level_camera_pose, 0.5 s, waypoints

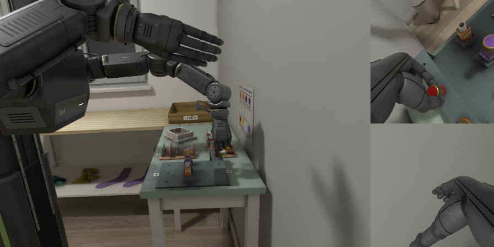R 28 -37 453, 74 20 64, 58 29 -76, 81, tips 13 -10 103, 18 89 104, 3 90 105, -11 90 102, -24 88 86. L 95 314 759, 1 94 35, 5 -35 94, 9, tips 13 -23 104, 13 -53 105, 5 -37 55, -8 -35 49, -18 -34 44. Base. Camera 398, -2 27 96, 100 6 0
R507491363574520564558529424081t500500500i500500500m500500500r500500500l500500500 L524579440501594535505465594009t500500500i500500500m500500500r500500500l500500500 B500500500

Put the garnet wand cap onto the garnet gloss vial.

L524570440498594535494465594000t501492498i501509497m500499499
